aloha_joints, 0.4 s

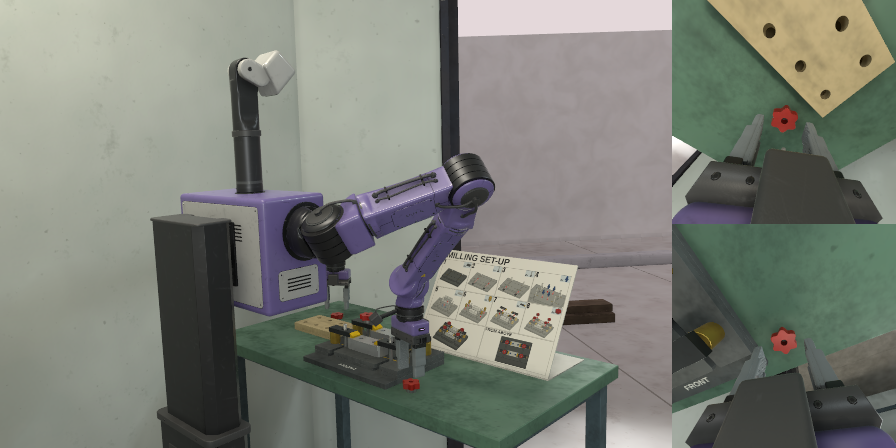R joints 124 45 21 134 -90 -50 108, 328 -226 60, 0 1 -100, -26 -96 -1, 56. L joints 76 39 86 55 -66 -87 -104, 620 347 55, 0 0 -100, -56 83 0, 56. Torso joints 825. Base. Camera -784 -1189 613, 67 73 -13, 73 -68 -4
[1.325, 0.687, 1.504, 0.959, -1.159, -1.525, -1.815, 0.60, 2.166, 0.780, 0.365, 2.340, -1.568, -0.865, 1.891, 0.60, 0.825, 0.000, 0.000, 0.000]

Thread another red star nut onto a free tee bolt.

[1.327, 0.696, 1.503, 0.975, -1.161, -1.523, -1.808, 0.60, 2.170, 0.782, 0.362, 2.346, -1.576, -0.866, 1.898, 0.60, 0.825, 0.000, 0.000, 0.000]
